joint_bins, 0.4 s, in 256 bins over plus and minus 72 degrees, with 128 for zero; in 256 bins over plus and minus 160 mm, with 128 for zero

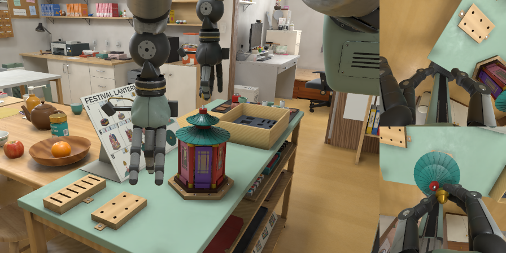R joints 118 15 -113 113 -66 20 -96, 442 -33 1099, -1 0 -100, 22 -98 0, 20, tips 0 -20 144, 23 9 146, 0 18 146, -23 78 145. L joints 117 57 -128 126 -70 2 -88, 419 300 1022, 0 1 -100, 47 -88 -1, 33, tips 0 26 144, 23 -103 129, 0 -24 147, -23 -103 129. Torso joints 841. Base. Camera 78 792 1310, 43 -84 -33, -89 -46 1

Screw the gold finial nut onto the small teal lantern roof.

127 120 128 124 127 127 131 10 128 128 128 128 128 128 128 128 128 128 128 128 128 128 128 128 128 128 128 67 128 128 128 128 128 128 128 128 128 128 128 128 128 128 128 128
